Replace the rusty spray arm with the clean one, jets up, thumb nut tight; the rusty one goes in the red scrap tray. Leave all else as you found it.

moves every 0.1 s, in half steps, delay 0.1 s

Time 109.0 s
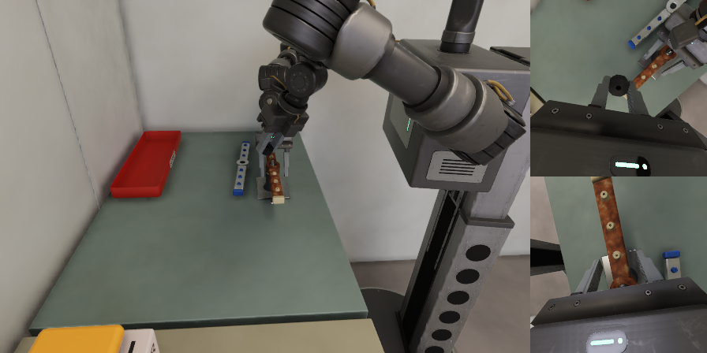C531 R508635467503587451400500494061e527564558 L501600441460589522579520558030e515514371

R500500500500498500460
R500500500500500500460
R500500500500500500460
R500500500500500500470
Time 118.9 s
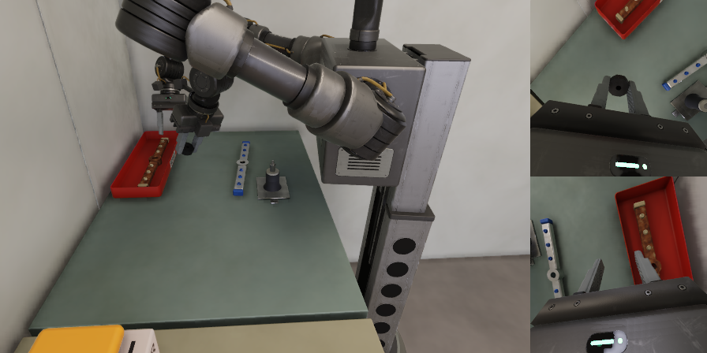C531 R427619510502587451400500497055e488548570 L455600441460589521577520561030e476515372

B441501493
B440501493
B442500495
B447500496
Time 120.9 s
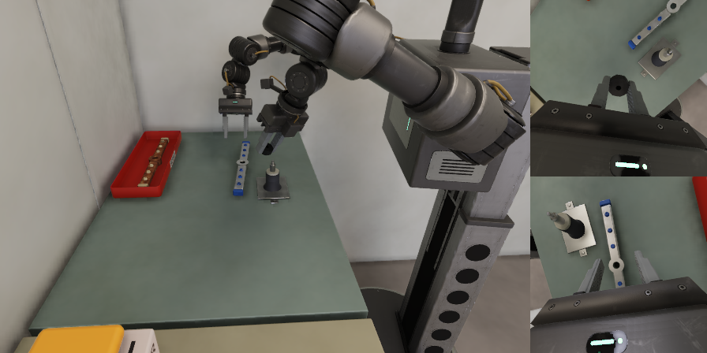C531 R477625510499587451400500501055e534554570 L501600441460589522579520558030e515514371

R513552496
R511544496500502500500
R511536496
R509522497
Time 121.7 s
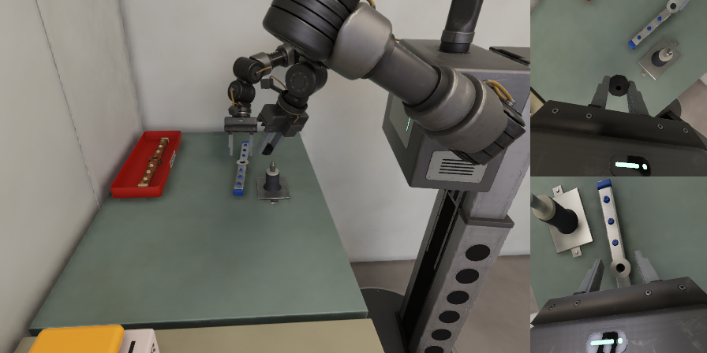C531 R480639509499587451400500502055e534561572 L501600441460589522579520558030e515514371

hold
R504514490
R505532483
R504540476
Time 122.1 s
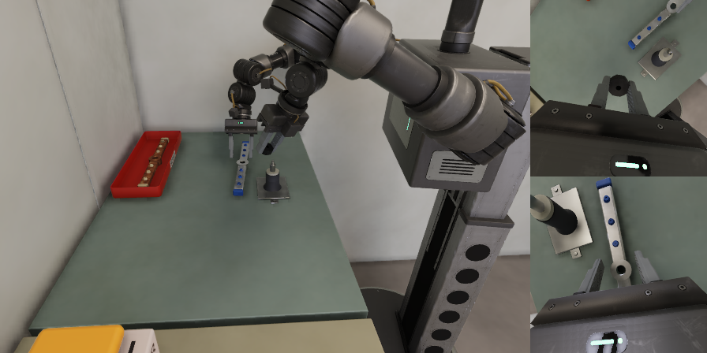C531 R480642507499587451400500502055e533563571 L501600441460589522579520558030e515514371

R504540476500502500500
R503534480
R501526484
R500518490
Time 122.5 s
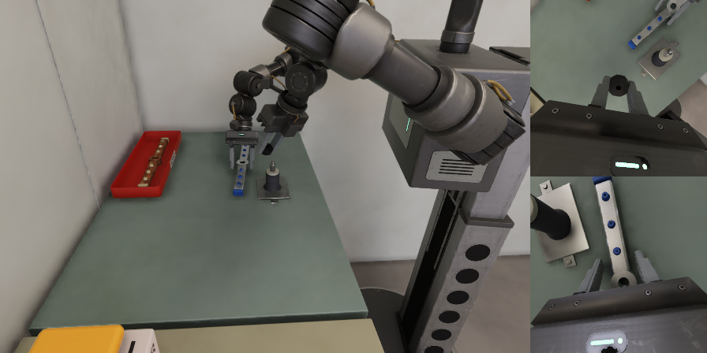C531 R481650502499587451400500503055e532568568 L501600441460589522579520558030e515514371

R501512492
R501506496
hold
hold
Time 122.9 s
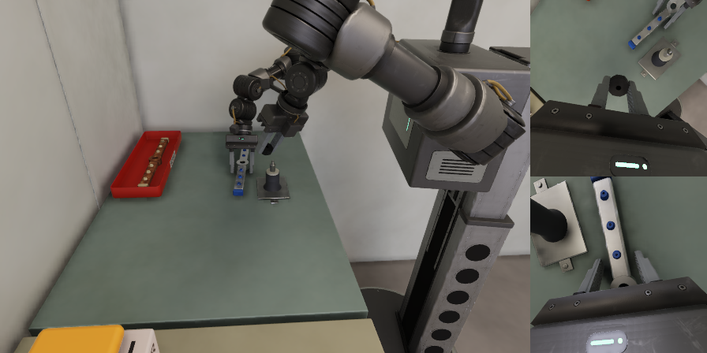C531 R481652501499587451400500503055e532570567 L501600441460589522579520558030e515514371

R500500500500500500460
R500500500500500500460
R500500500500500500460
R500498500500500500460
R500498500500500500464
hold
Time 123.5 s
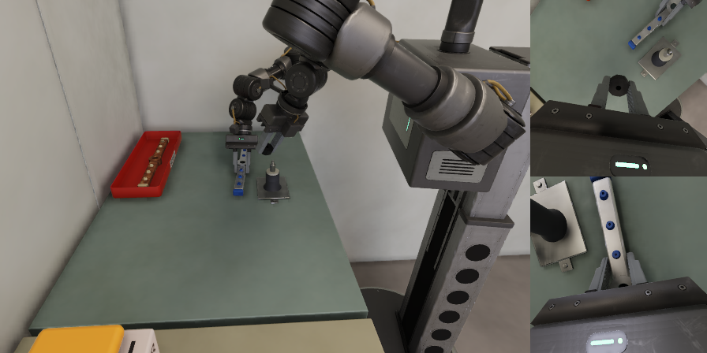C531 R481652502499587451400500503029e532570567 L501600441460589522579520558030e515514371

R500496498
R503476496
R505452495
R508424491500498500500
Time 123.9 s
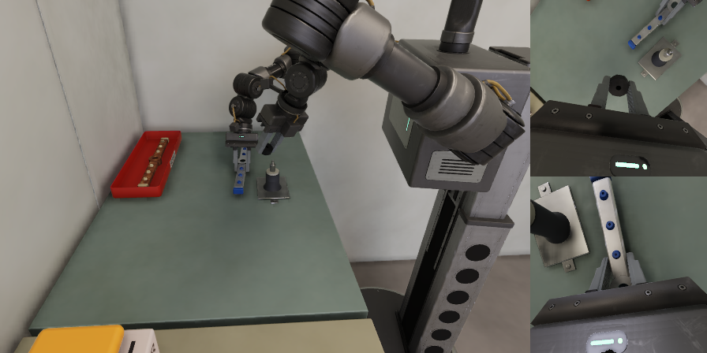C531 R481647501499587451400500503029e532567568 L501600441460589522579520558030e515514371

R512404488
R517396483
R523402473500498500500
R536422453500494500500
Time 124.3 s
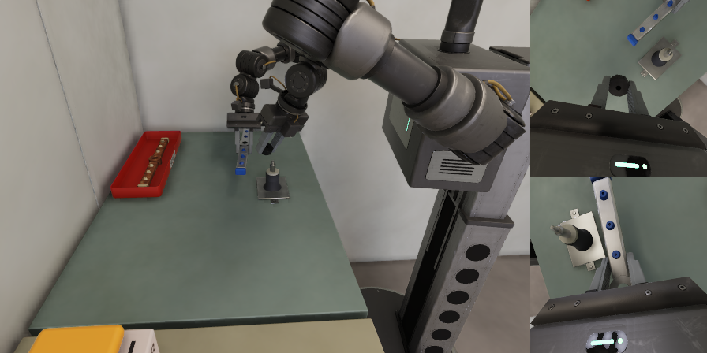C531 R485626497499587451400500502029e533555570 L501600441460589522579520558030e515514371

R551446436
R561472425500494498500
R564490421500492500500
R564500421500492500500
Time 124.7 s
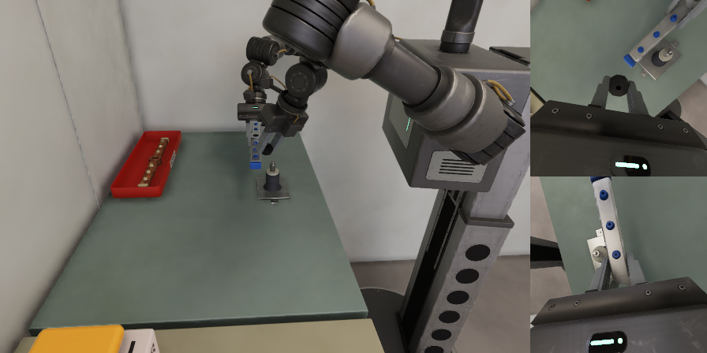C531 R495619484501587451400500498029e532552568 L501600441460589522579520558030e515514371

R559504427500494500500
R546510443500496500500e483504471
R531518463500496500500e487506480
R515516482
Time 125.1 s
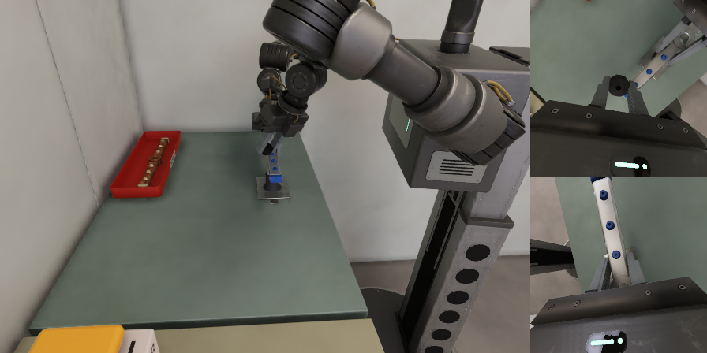C531 R507621468503587451400500494029e527554560 L501600441460589522579520558030e515515371

R505512495
R502506500
hold
hold
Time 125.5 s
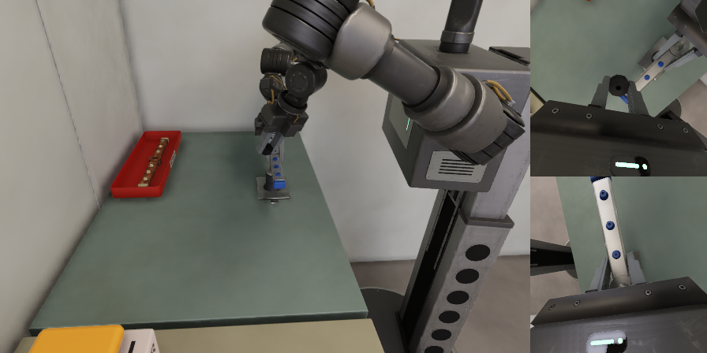C531 R508623468503587451400500493029e527555560 L501600441460589522579520558030e515514371

hold
R500510500
R500522500
R500526500
R500524500
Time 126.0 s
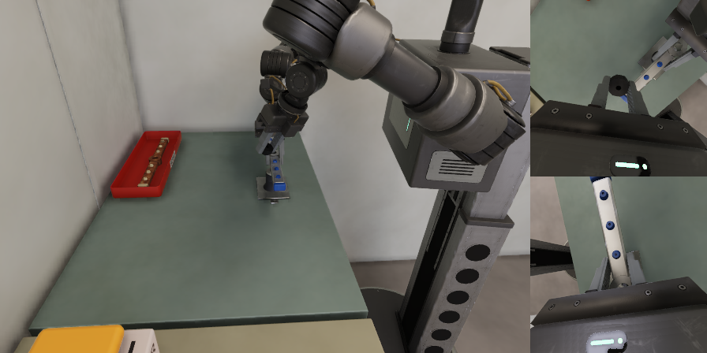C531 R508626468503587451400500493029e527558559 L501600441460589522579520558030e515514371

R502524500502500500500
R502522500
R500522500
R500522500
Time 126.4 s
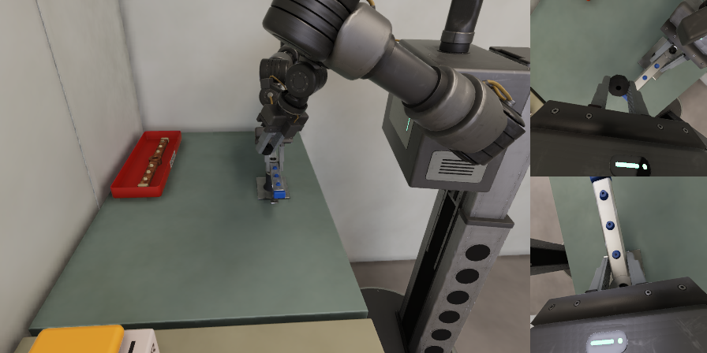C531 R508632468503587451400500493029e526562559 L501600441460589522579520558030e515514371

R500516500
R502510500
hold
hold
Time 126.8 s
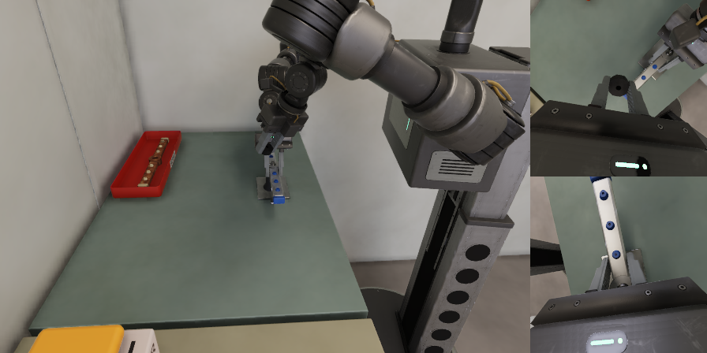C531 R508635468503587451400500493029e526564559 L501600441460589522579520558030e515514371

R500502500500500500531
hold
hold
hold
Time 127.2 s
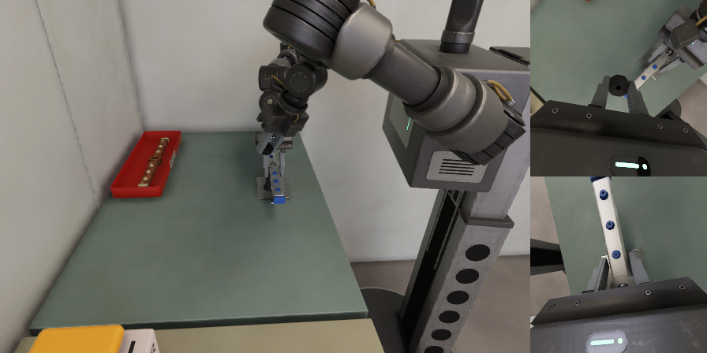C531 R508635468503587451400500493051e526564559 L501600441460589522579520558030e515514371

hold
hold
R500486500
R500466500
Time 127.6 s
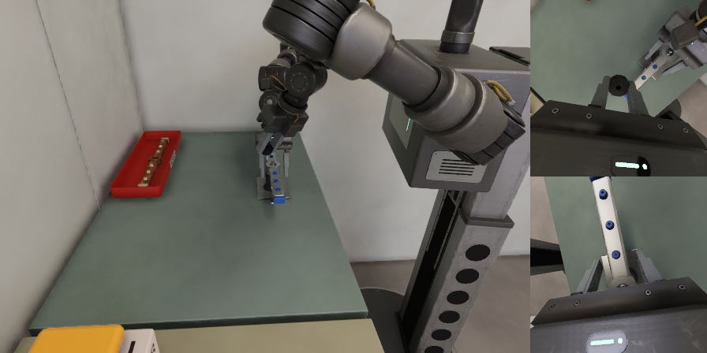C531 R508634468503587451400500493060e526563559 L501600441460589522579520558030e515514371

R500442502
R497418508
R483416528 L503504509498498498500
R468440556 L506510527497496491500
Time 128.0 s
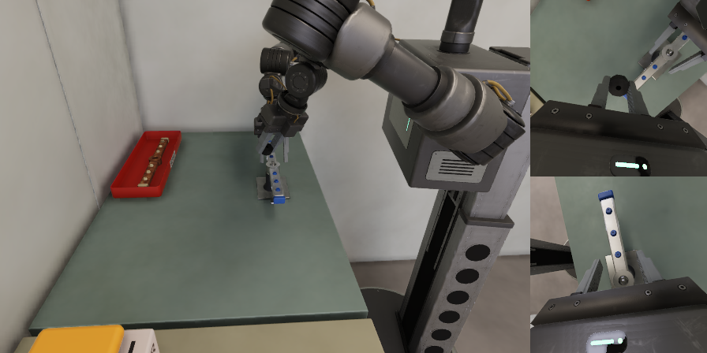C531 R506619470503587452400500493060e528553561 L501600441461589522579520559030e515515372

R455460578 L508520550495492483500
R451476587 L510530573492486476500
R449480589500502500500 L512538585490484472500
R449482587e524476528 L516538586490484472500
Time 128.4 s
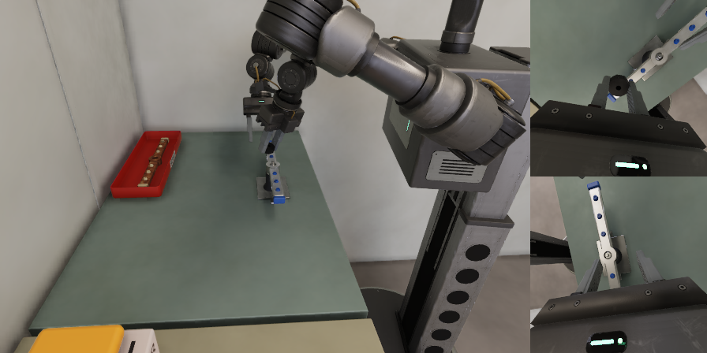C531 R496612488503587451400500494060e534548570 L503606456475596513575511565030e512518390

R452482583 L517536582490484474500
R452480581500502500500 L515536582490484474500
R458484572 L512540575490486476500e508536597
R466490555 L510546560491488482500e511536583
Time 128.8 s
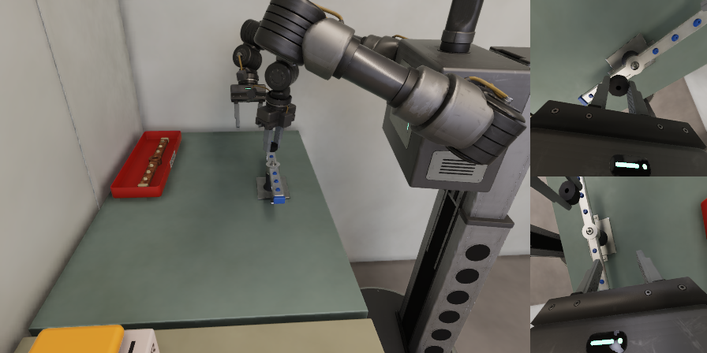C531 R486608506503587451400500495060e537544573 L506615473494600503569502573030e512526413

R478492537 L508546540494492489500
R489494518 L505540521497496493500
R495496505 L503532507
L500520500
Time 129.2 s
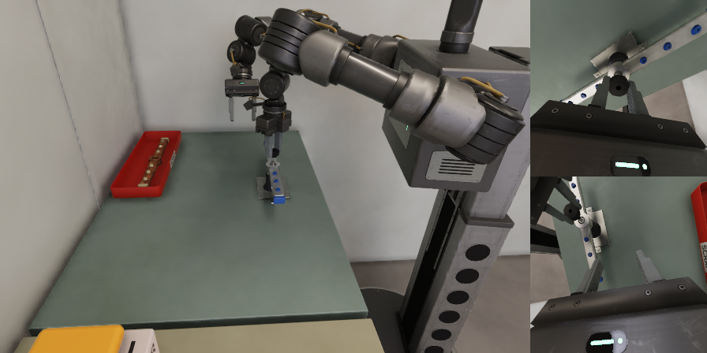C531 R482607511503587451400500495060e538542573 L507624479500600500566500575030e512533422

L500510500
hold
L500500500
hold
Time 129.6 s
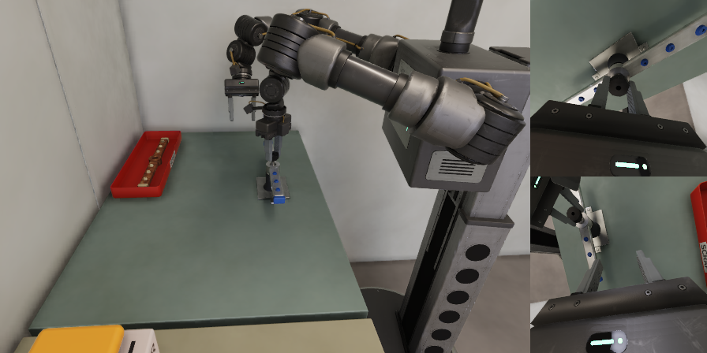C531 R482607512502587451400500495060e538542573 L507625480500600500566500575030e512534422

L500500498500498500500
hold
hold
L500504502
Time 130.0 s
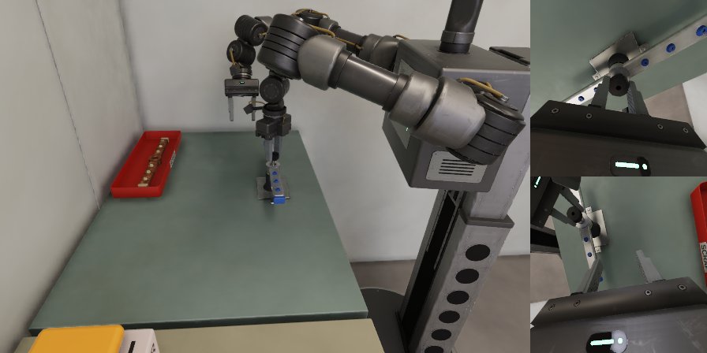C531 R482607511502587451400500495060e538542573 L507625479500600500565500576030e512534422

L500508502
L500510500
L500510498
L500510498
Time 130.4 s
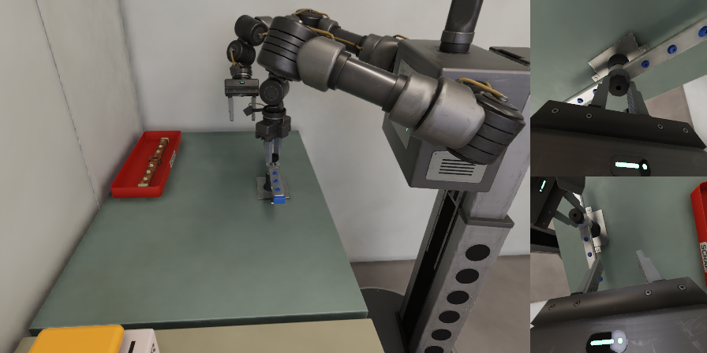C531 R482607511502587451400500495060e538542573 L507627480500600500565500576030e512536422

L500508500
hold
hold
hold
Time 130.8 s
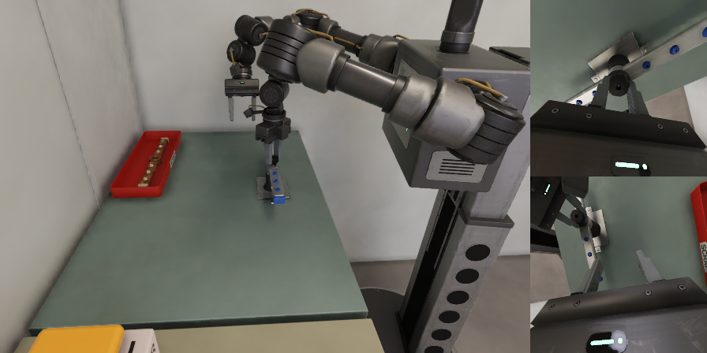C531 R482607511502587451400500495060e538542573 L507628480500600500565500576030e511537422

hold
L500502500500544500500
L500502500500588500500e509476506
L500502500500602500500
L500502500500602500500
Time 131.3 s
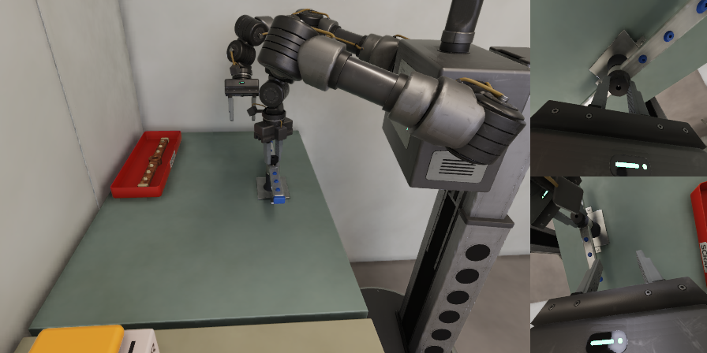C531 R482607511502587451400500495060e537542573 L507628480500600500591500542030e513533424

L500502500500604498500e513476506
L500502500500602500500
L500502500500604500500
L500502500500604498500
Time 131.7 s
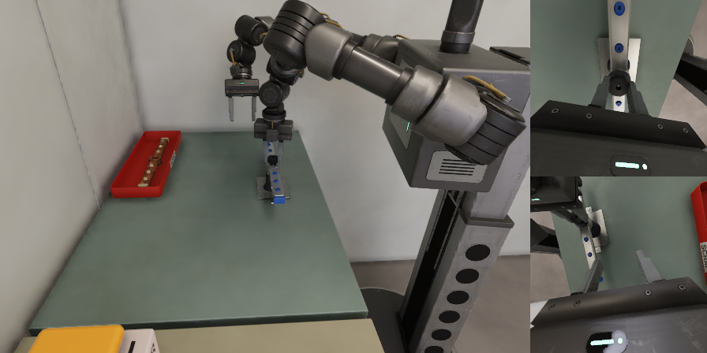C531 R482607511502587451400500495060e538542573 L507628480500600500594500467030e516528425

L500502500500604500500e507488505
L500502500500604500500e500498500
L498502500500602498500
L498502500500604500500e498504500
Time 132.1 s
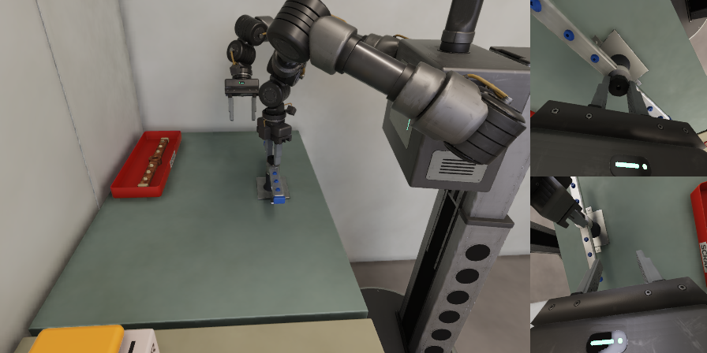C531 R482607511502587451400500495060e538542573 L507628480500600500543500410030e517526426

L498502500500604500500e496506497
L498502500500604500500e498504500
L498502500500604500500
L498502500500604500500e502500502
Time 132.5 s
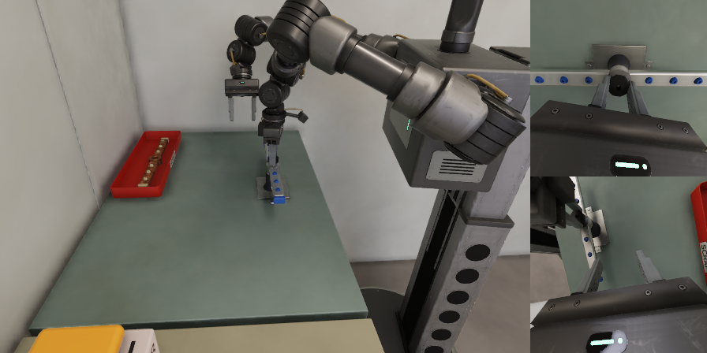C531 R482607511502587451400500495060e538542573 L507628479500600500466500406030e517526426

L498502500500604500500e496506497
L500500500500604500500e498504500
L500500500500602500500e498504500
L500500500500604500500e500502502
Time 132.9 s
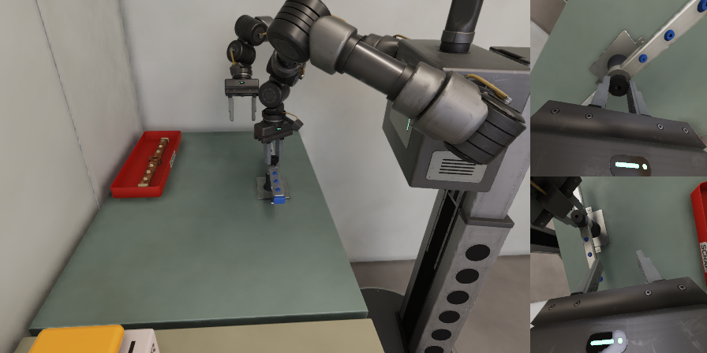C531 R482607511502587451400500495060e538542573 L507628479500600500414500449030e517526426

L500500500500604500500e500502502
L500498500500604500500
L500498500500602500500e504496503
L500498500500604500500e498502498
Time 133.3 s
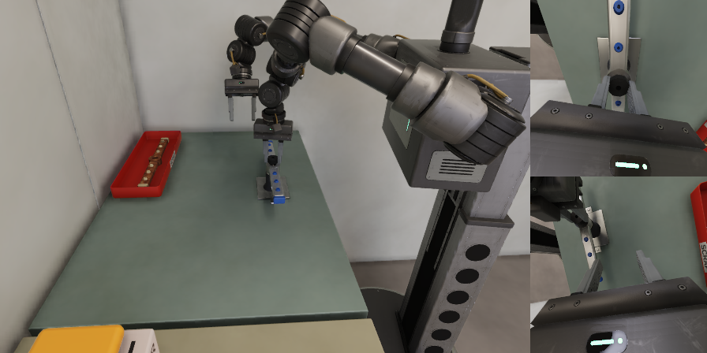C531 R482607511502587451400500495060e538542573 L507628479500600500403500524030e517526426

L500496500500604500500e500500500
L500496500500604500500e498500498
L500496500500604500500
L500496500500596500500
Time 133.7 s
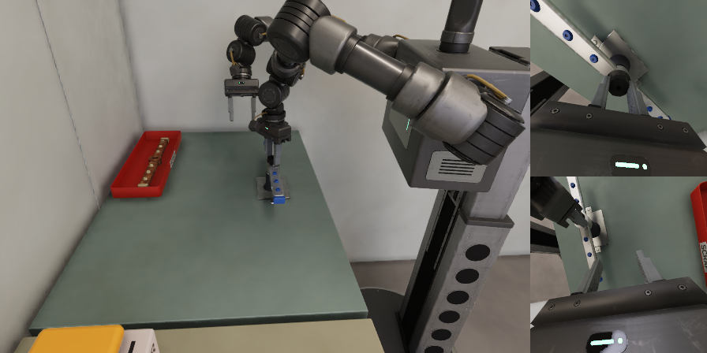C531 R482607511502587451400500495060e538542573 L507628479500600500457500590030e517525426

L500496500500558500500
L500496500500520500500
hold
hold
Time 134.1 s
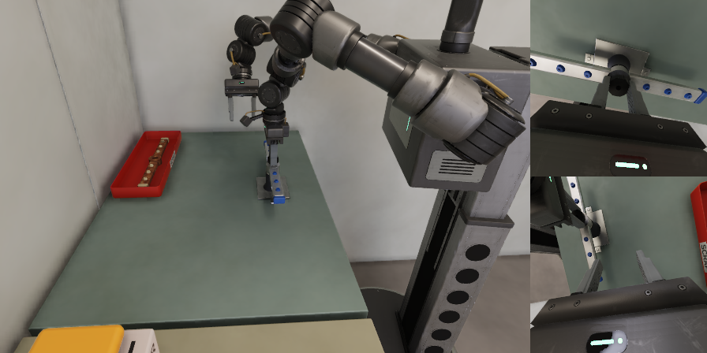C531 R482607511502587451400500495060e538542573 L507628479500600500493500600030e519524427

L500500500
hold
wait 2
L500500500500500500516
hold
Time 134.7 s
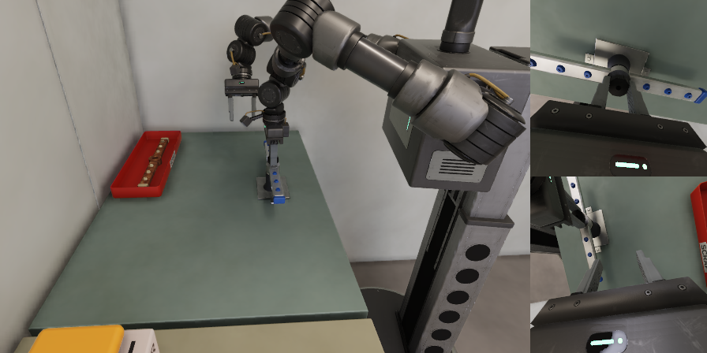C531 R482607511502587451400500495060e538542573 L507628479500600500492500600030e519524427

hold
hold
L502500498500498500500
L502498498500466500500
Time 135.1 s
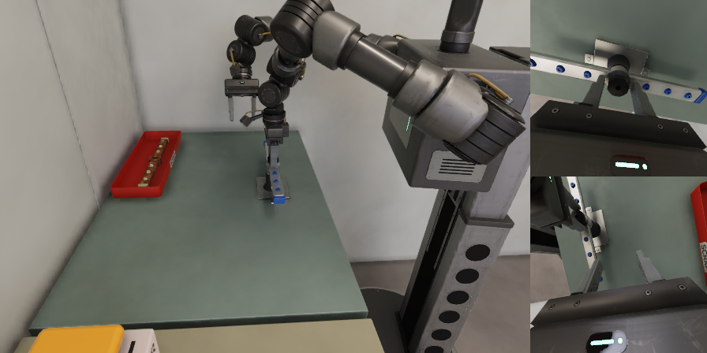C531 R482607511502587451400500495060e538542573 L507628480500600500492500600046e519524427

L500496500500424500500
L500498502502400500500
L500500500500396500500
L500502498500398500500
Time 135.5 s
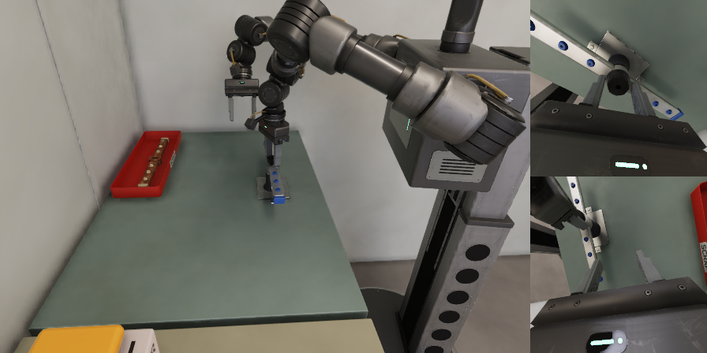C531 R482607511502587451400500495060e538542573 L507628480500600500447500585046e516527425

L500500500500398500500
L500500500500396500500
L502500500500396500500
L500500500500396500500
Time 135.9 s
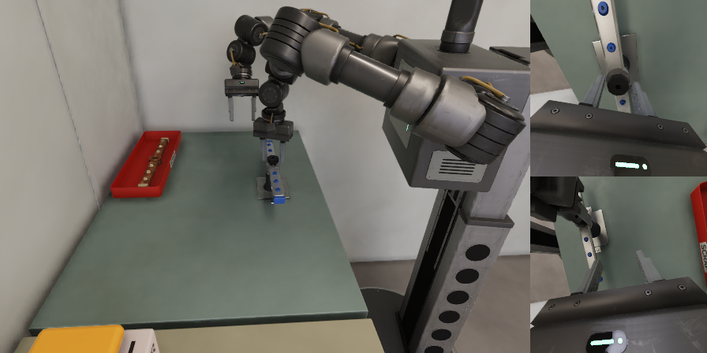C531 R482607511502587451400500495060e538542573 L507628480500600500401500513046e512534423

L500502498500396500500
L500502500500398500500
L500500500500398500500e500504502
L502500500498398500500
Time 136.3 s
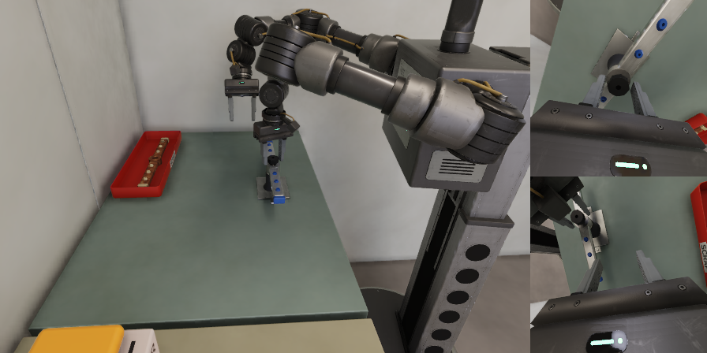C531 R482607511502587451400500495060e538542573 L507629480500600501421501439046e511538422

L502498500500398500500e502496502
L500500500500396500500e502496502
L498498498500396500500e502496502
L502500500500396500500e500502500
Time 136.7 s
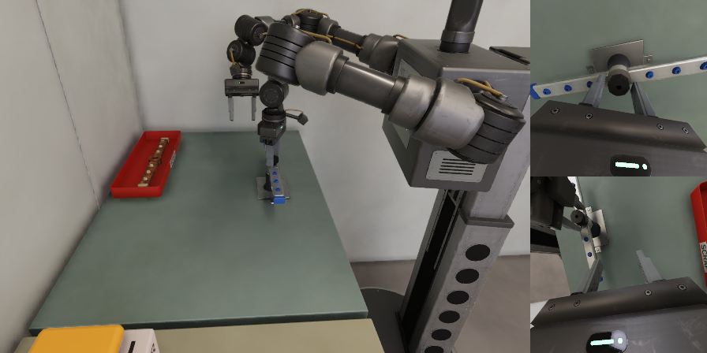C531 R482607511502587451400500495060e538542573 L507628480500600500477500403046e511538422

L500500500500396500500e502498502
L500500500500396500500e500500500
L500498500500398500500e498504500
L502500500500396500500e500500500
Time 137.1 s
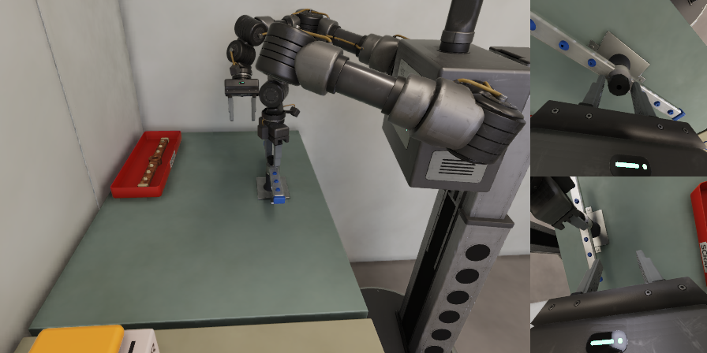C531 R482607511502587451400500495060e538542573 L507628480500600500561500421046e511538422

L500500500500398500500e500500500
L500500500500396500500e500500500
L500500500500396500500e500500500
L500500498500396500500e500498498
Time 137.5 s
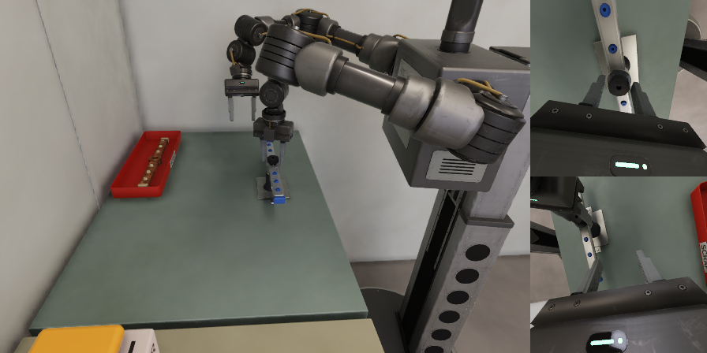C531 R482607511502587451400500495060e538542573 L507628480500600500599500487046e511538422

L500500500500396500500e500500500
L500500500500398498500e500500500
L502500500500400498500
L500498500500432500500
